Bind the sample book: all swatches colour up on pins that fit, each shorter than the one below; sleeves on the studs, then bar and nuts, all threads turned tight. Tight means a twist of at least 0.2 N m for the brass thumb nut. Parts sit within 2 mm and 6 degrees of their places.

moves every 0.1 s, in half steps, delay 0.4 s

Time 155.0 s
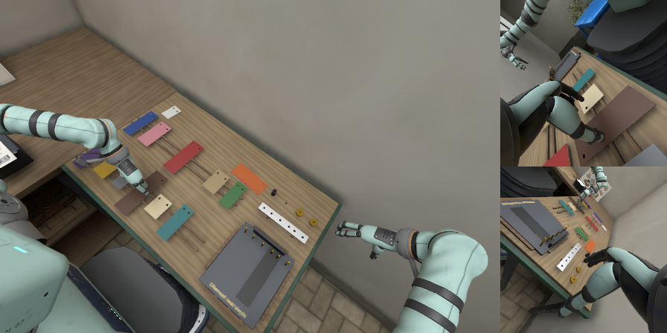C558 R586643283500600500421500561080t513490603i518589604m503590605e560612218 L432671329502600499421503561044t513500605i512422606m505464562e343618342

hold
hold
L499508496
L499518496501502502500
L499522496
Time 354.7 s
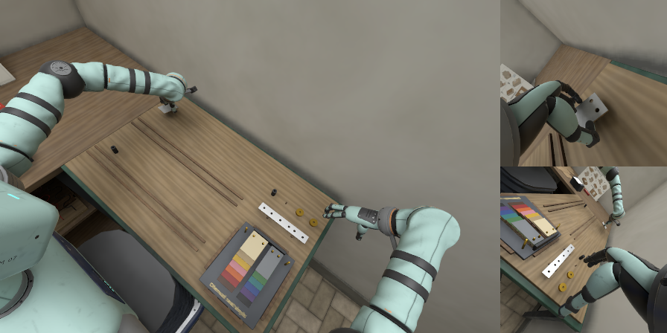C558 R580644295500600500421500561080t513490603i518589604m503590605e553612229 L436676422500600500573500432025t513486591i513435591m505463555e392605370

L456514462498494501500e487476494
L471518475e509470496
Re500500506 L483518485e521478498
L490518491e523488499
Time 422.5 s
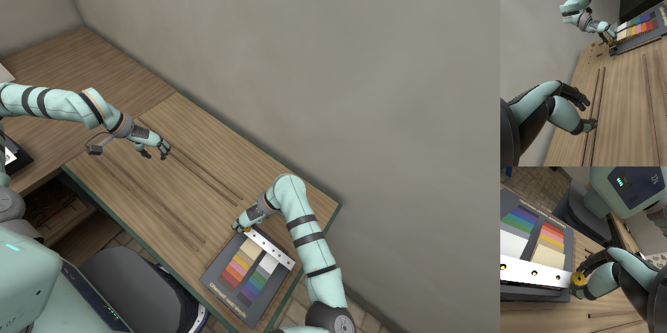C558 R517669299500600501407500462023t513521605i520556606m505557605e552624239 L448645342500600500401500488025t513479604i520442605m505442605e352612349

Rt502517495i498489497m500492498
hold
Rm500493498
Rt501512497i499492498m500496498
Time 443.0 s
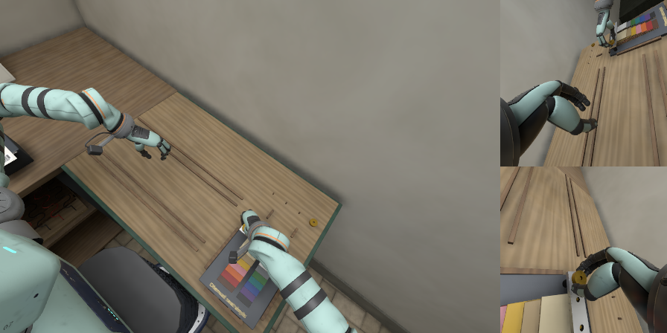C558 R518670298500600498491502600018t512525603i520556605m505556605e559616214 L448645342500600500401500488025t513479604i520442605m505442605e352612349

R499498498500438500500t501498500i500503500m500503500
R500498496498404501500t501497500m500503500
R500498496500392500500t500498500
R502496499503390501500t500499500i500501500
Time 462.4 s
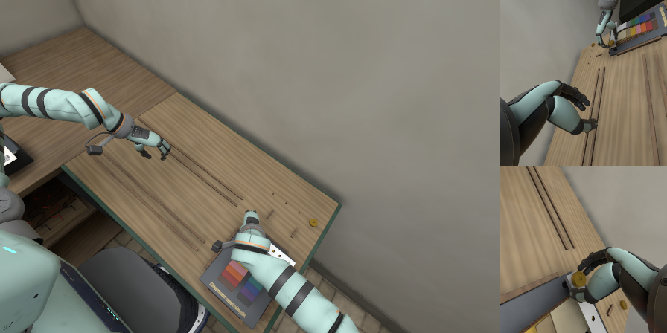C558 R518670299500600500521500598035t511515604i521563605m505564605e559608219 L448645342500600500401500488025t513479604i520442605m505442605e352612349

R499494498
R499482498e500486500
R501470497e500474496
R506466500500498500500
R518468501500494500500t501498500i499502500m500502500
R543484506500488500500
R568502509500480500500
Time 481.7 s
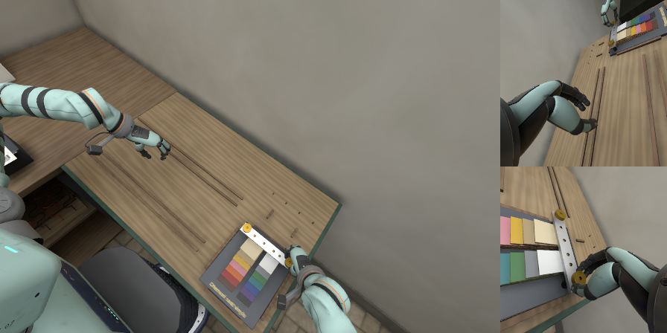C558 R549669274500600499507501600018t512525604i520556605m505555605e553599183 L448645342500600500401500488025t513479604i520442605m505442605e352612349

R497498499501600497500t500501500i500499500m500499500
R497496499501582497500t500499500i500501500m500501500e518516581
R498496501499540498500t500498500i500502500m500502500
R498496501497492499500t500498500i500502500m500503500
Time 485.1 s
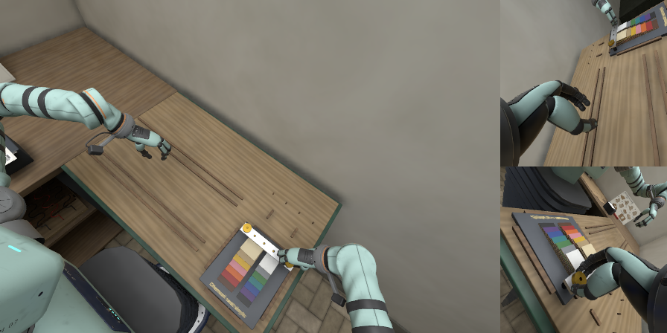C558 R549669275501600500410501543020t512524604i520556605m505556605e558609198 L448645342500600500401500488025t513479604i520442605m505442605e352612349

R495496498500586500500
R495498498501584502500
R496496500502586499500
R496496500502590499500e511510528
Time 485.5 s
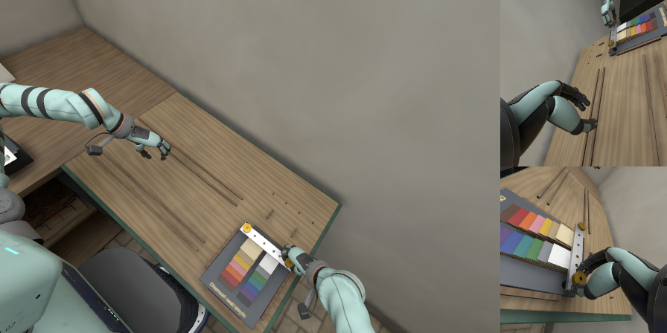C558 R549669274501600499465501594019t513525604i521556605m505556605e554601185 L448645342500600500401500488025t513479604i520442605m505442605e352612349

R497496499502596499500
R498496501501600497500t502510497i499494498m500495498
R498496501501602497500t500501500i500499500m500499500
R498494501499586498500t499499500i500501500m500501500
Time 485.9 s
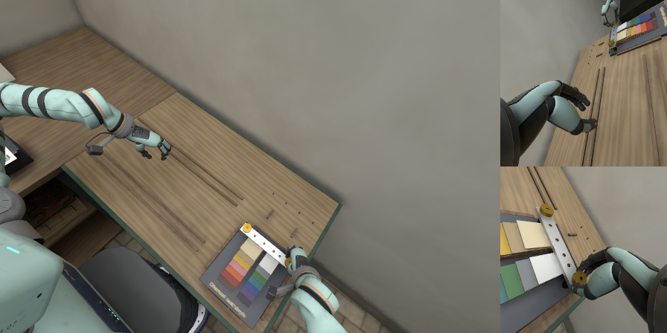C558 R548670274500600499529501596019t513525604i520556605m505556605e553600184 L448645342500600500401500488025t513479604i520442605m505442605e352612349

R498496501499544498500t500499500i500502500m500502500
R497496499499496498500t501499500i500502500m500503500
R499496496499448498500t501498500i500503500m500503500
R499498496500414500500t501498500i500502500m500503500
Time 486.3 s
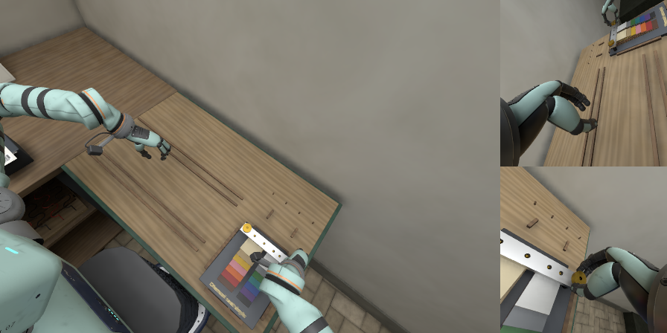C558 R548670274499600500586501551020t513524604i520557605m506556605e557605196 L448645342500600500401500488025t513479604i520442605m505442605e352612349

R500498496500400500500t500497500
R501498497500400500500t500497500m500501500
R499498498501404502500i500501500
R499496498501410502500t500498500
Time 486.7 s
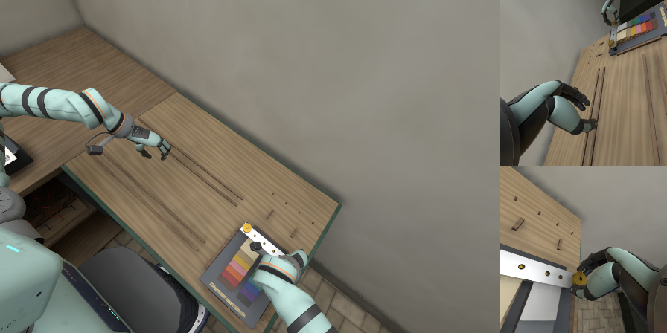C558 R548669275500600500587500549025t513522604i520559605m506559605e557605197 L448645342500600500401500488025t513479604i520442605m505442605e352612349

R502496499503414501500
R503496501503416501500
R502496499503412501500e510512526
R500496500501406502500
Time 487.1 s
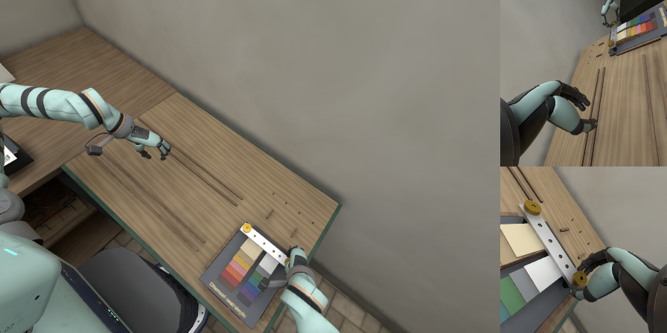C558 R548670274500600498531502595029t513519604i520560605m506561605e553600184 L448645342500600500401500488025t513479604i520442605m505442605e352612349

R498496501501400502500
R496496501501398502500
R496496501499398503500t500504500i500496500m500496500
R498496501499398503500
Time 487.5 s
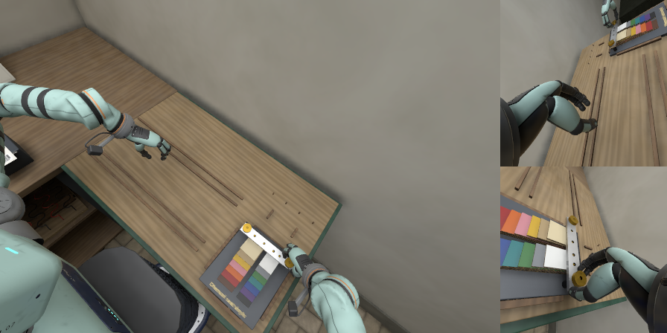C558 R549670274501600499467501594030t513518604i520561605m506561605e554600185 L448645342500600500401500488025t513479604i520442605m505442605e352612349

R498496501500426500500t500504500i500496500m500496500e509516565
R497496499499468498500t500504500i500496500m500496500
Rt500499500i499500500m499500500
R499498496t500505499i499497499m500498499
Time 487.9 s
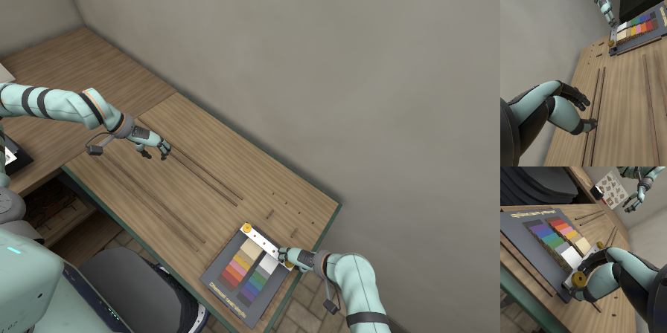C558 R549669275500600500411500545030t513518604i520561605m506561605e558608197 L448645342500600500401500488025t513479604i520442605m505442605e352612349

Rt501512497i499495499m500495498
Rt502518495i499492498m500492497
hold
R499498498t502517495i499491498m500491497
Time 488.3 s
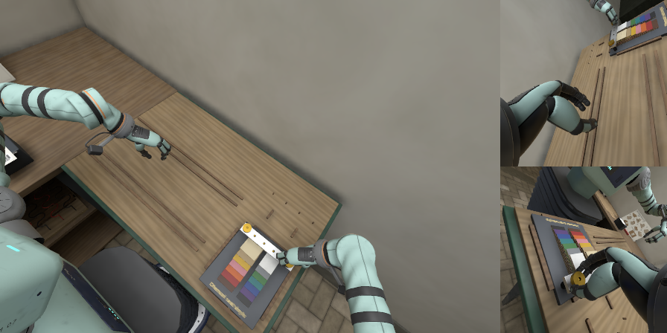C558 R549669275500600500401500514022t513522604i520557605m505557605e559609205 L448645342500600500401500488025t513479604i520442605m505442605e352612349

Rt501511497i500493498m500494498
hold
hold
R499500498500542500500i499495499
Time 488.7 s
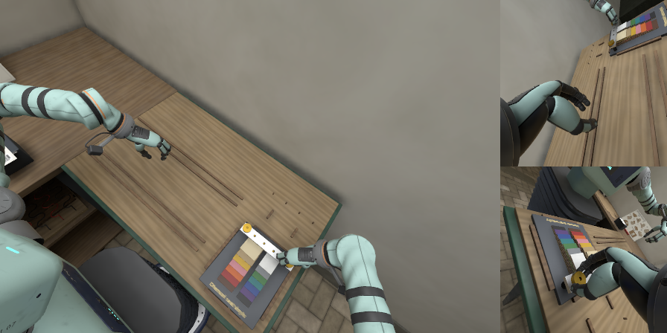C558 R549669275500600500401500514019t513524604i520556605m505556605e559610205 L448645342500600500401500488025t513479604i520442605m505442605e352612349

R499500498500584500500
R499498496500598500500t501512496i498494498m499493498
R499500496500600500500t501514496i498493498
R499500498502602499500t502516495i498492498m500491497
R499500498502600499500
R499500498502594499500t502516495i499491498
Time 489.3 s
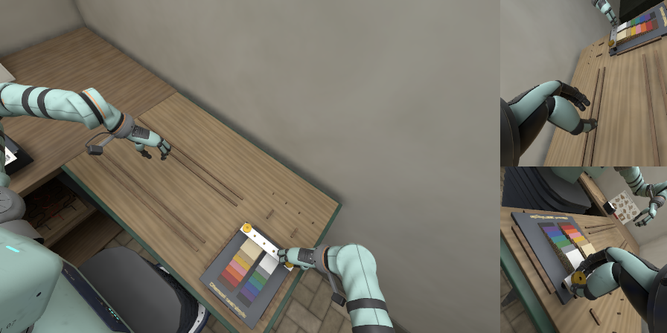C558 R549669275500600499410501544019t513524604i521556605m506556605e558608198 L448645342500600500401500488025t513479604i520442605m505442605e352612349

R499500496503588501500
R497500497501586502500
R497500497500586500500
R497500499501590497500e512510525
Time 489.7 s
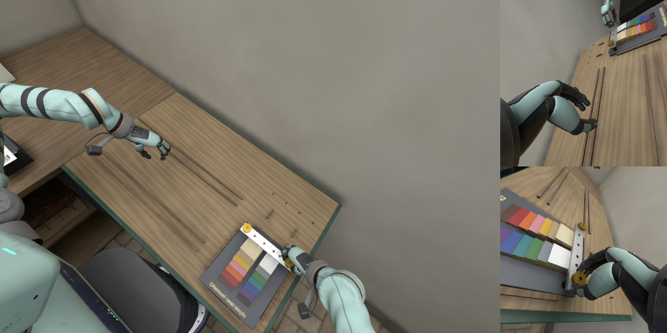C558 R549670275501600499465501594019t513524604i520556605m505556605e554601186 L448645342500600500401500488025t513479604i520442605m505442605e352612349

R497500499501594497500
R497500499502600499500t502510497i499495498m500495498
R499500498502602499500t500502500i500499500m500499500
R497498499499584498500t500499500i500501500m500501500
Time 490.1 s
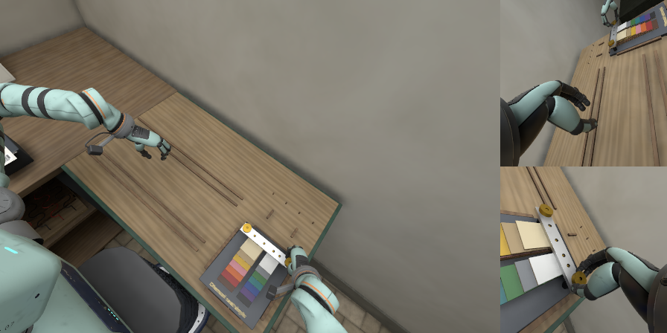C558 R548670274499600499530501596019t512524604i521555605m506556605e553599184 L448645342500600500401500488025t513479604i520442605m505442605e352612349

R498498501499544496500t500499500i500502500m500502500
R499500498499496498500t500498500i500502500m500502500
R499498496500448500500t500498500i500503500m500502500
R499498496500414500500t500497500i500503500m500503500
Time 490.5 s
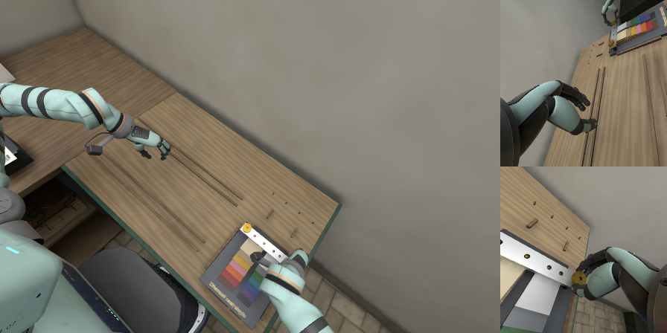C558 R548670275499600501586501550020t512524604i521556605m506556605e557604196 L448645342500600500401500488025t513479604i520442605m505442605e352612349

R500496496500400500500i500503500m500501500
R500496496500400500500i499502500m500501500
R499498498500406500500t501498500
R500498500501410502500
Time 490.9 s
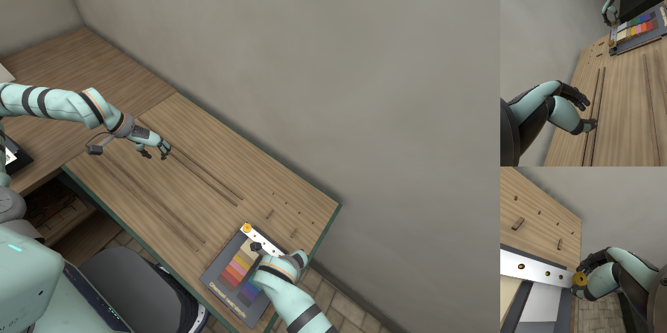C558 R548670275499600500587500549024t512521604i521558605m506559605e557605197 L448645342500600500401500488025t513479604i520442605m505442605e352612349

R502496499503412501500
R502496499503416501500
R503496501503412501500e511510528
R501496502501406502500
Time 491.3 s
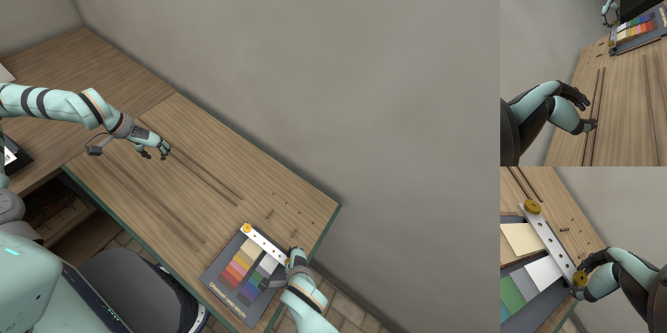C558 R548670274500600498532502595029t512519604i520561605m506561605e553600184 L448645342500600500401500488025t513479604i520442605m505442605e352612349

R498496501501400502500
R496496501501398502500
R496496501501398502500t500504500i500495500m500496500
R498496501501400502500
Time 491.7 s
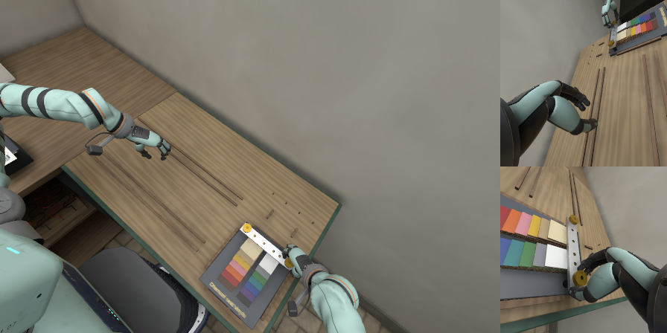C558 R549670274501600499467501594030t513518604i520561605m506561605e554600185 L448645342500600500401500488025t513479604i520442605m505442605e352612349

R497496499498426501500m500495500
R497496499499466498500t500504500i500496500m500496500
R497496499499490498500i500501500m500499500
Ri499498499m500498499
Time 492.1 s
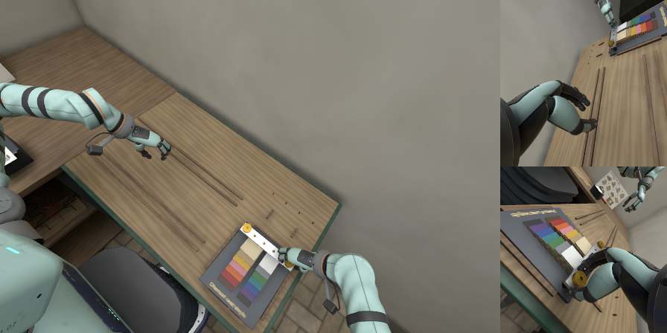C558 R549670275500600500411500546029t513518604i520560605m506560605e558607197 L448645342500600500401500488025t513479604i520442605m505442605e352612349

Rt501510497i499495498m499495498
R499498498500528500500t501517495i499491498m499492497
R499498498500570500500t501517494e493480451
R499496496500594500500t501517495i499491498m500491497
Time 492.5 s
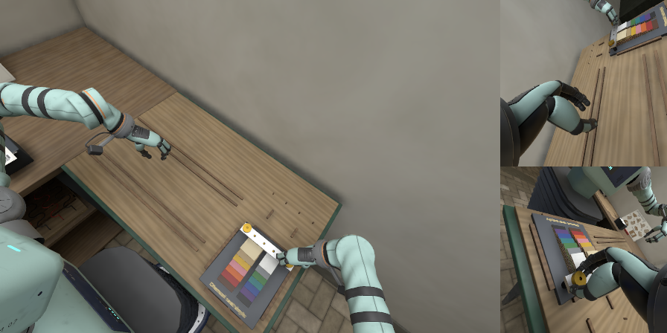C558 R549670275500600500401500513022t513522604i520556605m506556605e559610205 L448645342500600500401500488025t513479604i520442605m505442605e352612349

R499496496500600500500
R499498498502602499500
R499498498502602499500
R499498496502596499500
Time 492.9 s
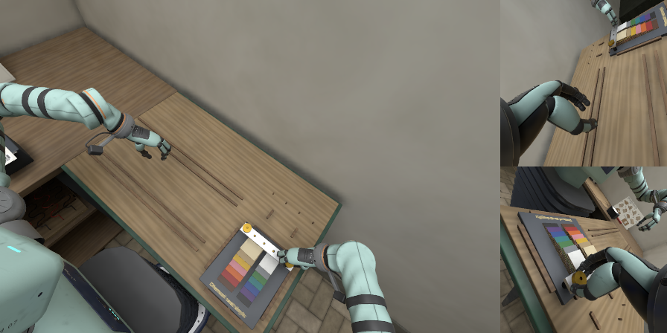C558 R549670275500600499407500537019t513524604i520555605m505555605e558608200 L448645342500600500401500488025t513479604i520442605m505442605e352612349

R497498497502588499500
R497498497501582502500
R497498499501584502500
R497498499502588499500
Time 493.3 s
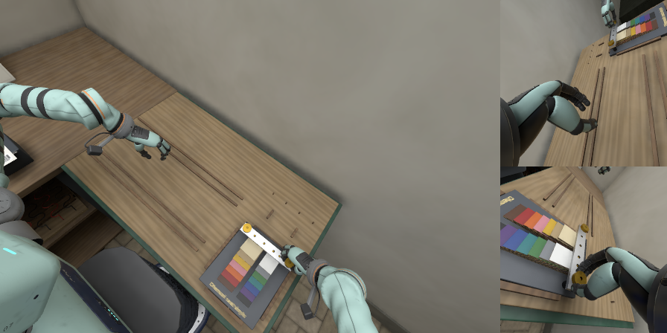C558 R549670275501600499459501591018t512524604i521555605m506556605e554601187 L448645342500600500401500488025t513479604i520442605m505442605e352612349

R497498499501594497500e516516539
R497498499501600497500t503513496i498493498m499492497
R497498499499602498500t501506499i499497499m500496499
R498498501499600498500t500499500i500501500m501500500
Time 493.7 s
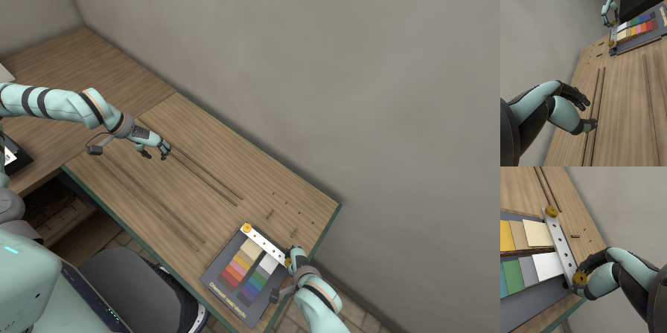C558 R548670275499600499522502597018t512524604i520555605m506556605e553598184 L448645342500600500401500488025t513479604i520442605m505442605e352612349

R498496501499566496500t499499500m500501500
R499496498499522496500t500498500i500502500m500502500
R499498496500470500500t500498500i500502500m500502500
R499498496500426500500t500497500i500504500m500504500
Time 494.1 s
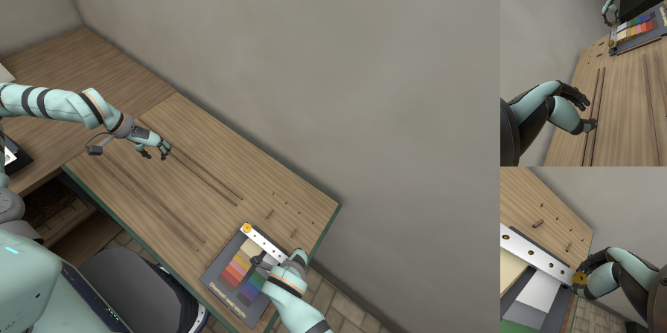C558 R548670275499600500582501557019t512524604i520555605m505556605e557603195 L448645342500600500401500488025t513479604i520442605m505442605e352612349

R500498496500404500500
R500498496500398500500m500502500
R501496497500400500500t501498500
R502496499501406502500i500501500
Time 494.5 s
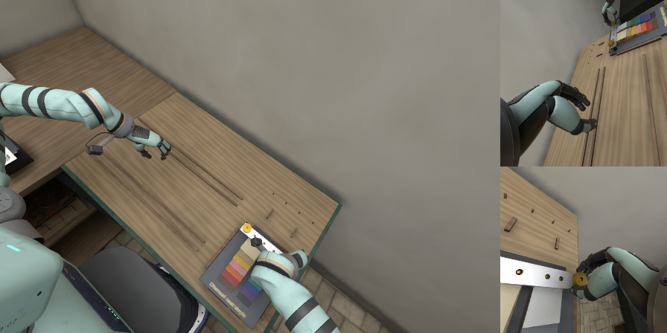C558 R548670275499600500591500540023t512522604i520557605m506558605e558604200 L448645342500600500401500488025t513479604i520442605m505442605e352612349

R500496500503412501500
R502496499503418501500
R501496497503418501500i500497500e506504515
R499498498503410501500i500497500
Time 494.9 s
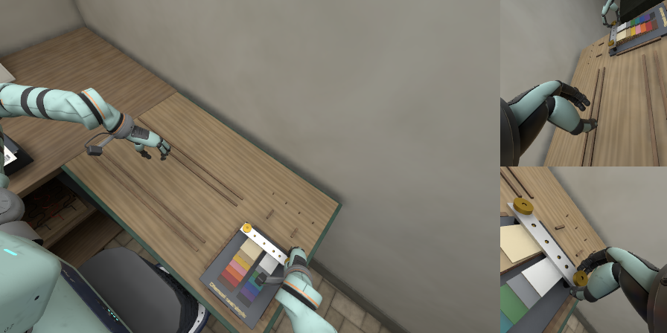C558 R548670274500600498541502591029t512519604i520560605m506561605e554600185 L448645342500600500401500488025t513479604i520442605m505442605e352612349

R498498501501402502500
R499496503501398502500i499500500
R499496503501398502500t500502500i500497500m500497500e521534567
R498498501500398500500t500504500i500495500m500495500
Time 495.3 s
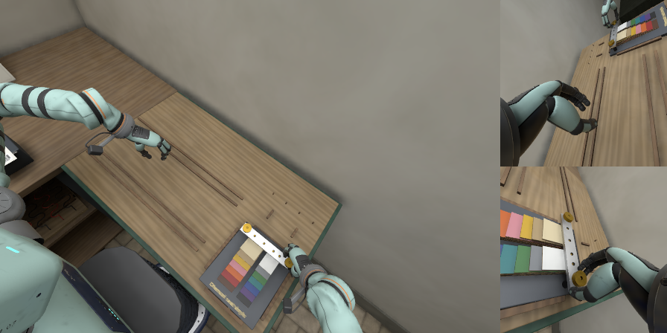C558 R549670274500600499478501597031t512518604i520562605m506561605e553599185 L448645342500600500401500488025t513479604i520442605m505442605e352612349

R497496499499404498500m500495500
R497496499497440499500t500504500i500496500m500495500
Rt500504500i500499500
Rt501505499i499496499m499497499
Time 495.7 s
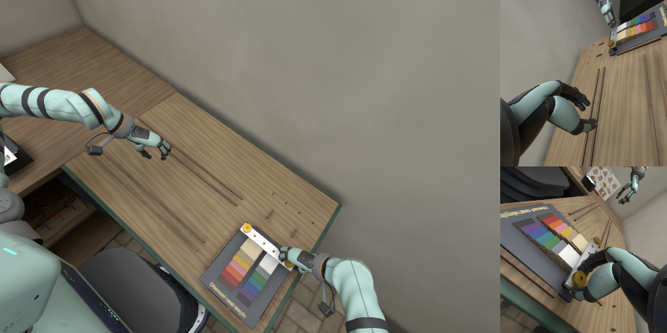C558 R549670275500600501417500556030t512518604i520560605m506561605e557606195 L448645342500600500401500488025t513479604i520442605m505442605e352612349

R499496496500500500500t501512497i499493498m499495498
R499498498t501513496
Rm500495498
R499496498499506498500t502513497i499492498m500494498
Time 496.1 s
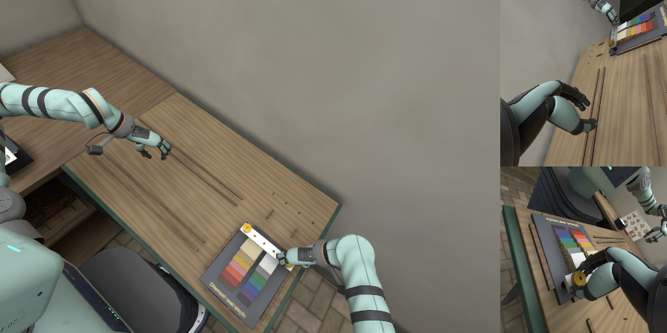C558 R549670275500600500401500514022t512521604i520556606m506555606e559609205 L448645342500600500401500488025t513479604i520442605m505442605e352612349

R499496498499542498500e496488469
R499498498500582500500
R499498496500598500500t502514496m500493498
R499498496502602499500t502515496i499491498
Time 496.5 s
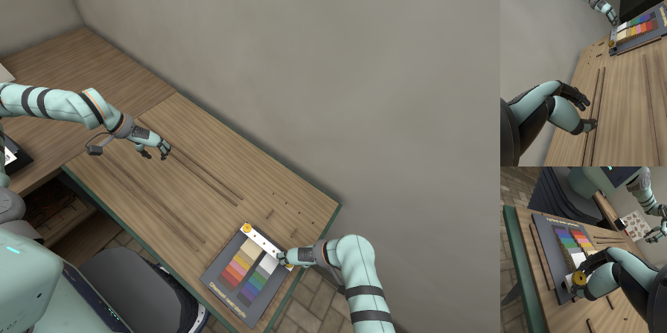C558 R549670275500600500401500513019t512523604i520555605m505555605e559609205 L448645342500600500401500488025t513479604i520442605m505442605e352612349

R499498496502602499500m500493497e479462444
R500498496500600500500t503514496i499492498
R499498496500594500500t503512497i498493498m500494498
R497498497502586499500t502510497i498493498m499495498
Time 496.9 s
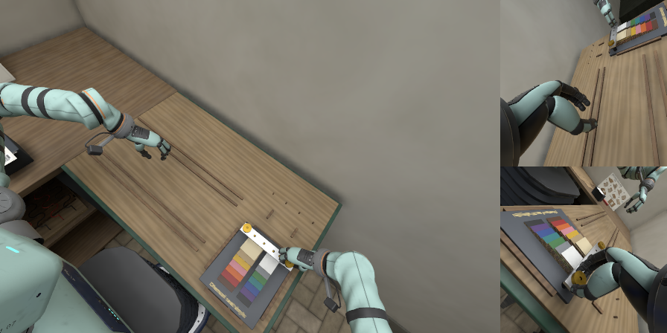C558 R549670275500600499420501560019t512523604i520555605m505554605e557605195 L448645342500600500401500488025t513479604i520442605m505442605e352612348

R497498497503582501500t502509497i498494498
R497498497502584499500t502509498m500496499
R497498499502590499500
R497498499502596499500t503513497i499492498m500494498
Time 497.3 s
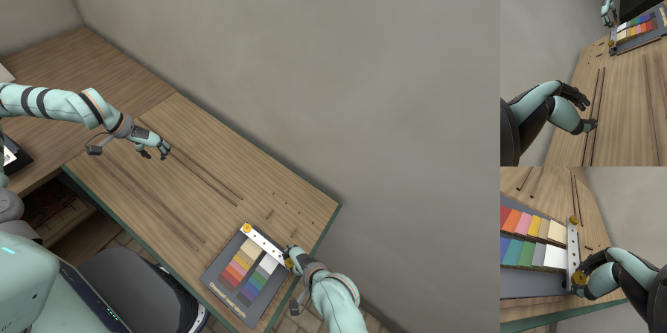C558 R549670275500600498482502598019t512523604i521555606m506554605e553598185 L448645342500600500401500488025t513479604i520442605m505442605e352612349

R497498499501600497500t502510497i499494498m500495498
R497498499499602498500t501502500i500499500m500499500e523522590
R498498501499590498500t500499500i500501500m500501500
R498496501499550496500t500498500i500502500m500502500
